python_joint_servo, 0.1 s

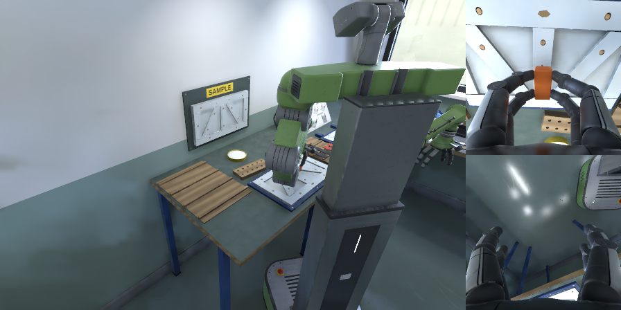R joints 80 -19 90 43 116 152 -54, 149 -602 129, 0 0 -100, 0 100 0, 126, tips 18 -74 147, 18 74 147, -18 74 147, -18 -74 147. L joints -34 -46 73 92 104 165 82, 310 46 82, 2 1 -100, -55 83 0, 21, tips 19 18 145, 18 -19 146, -18 -20 145, -18 18 146. Torso joints 682. Base. Camera -726 563 809, 85 -15 -51, -18 -98 0
right.servo_j([1.401, -0.329, 1.566, 0.758, 2.030, 2.655, -0.941])
right.gripper.move(0.126)
right.move_thumb(0.018, -0.074, 0.147)
right.move_index(0.018, 0.074, 0.147)
right.move_middle(-0.018, 0.074, 0.147)
right.move_ring(-0.018, -0.074, 0.147)
left.servo_j([-0.591, -0.801, 1.271, 1.605, 1.815, 2.877, 1.431])
left.gripper.move(0.021)
left.move_thumb(0.019, 0.018, 0.145)
left.move_index(0.018, -0.019, 0.146)
left.move_middle(-0.018, -0.020, 0.145)
left.move_ring(-0.018, 0.018, 0.146)
torso.move(0.682)
base.move(0.000, 0.000, 0.000)

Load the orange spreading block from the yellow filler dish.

left.servo_j([-0.679, -0.748, 1.127, 1.691, 1.837, 2.867, 1.528])
left.gripper.move(0.007)
left.move_thumb(0.019, -0.006, 0.133)
left.move_index(0.018, 0.016, 0.127)
left.move_middle(-0.018, 0.015, 0.128)
left.move_ring(-0.018, -0.018, 0.128)
